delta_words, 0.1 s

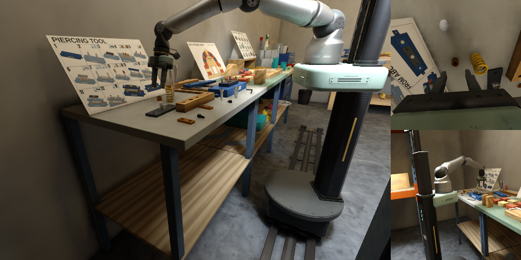R -167 132 857, -16 97 -20, 78 0 -62, 45. Base. Camera 1020, -1 38 93, 100 3 0

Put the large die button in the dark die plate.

R down 20
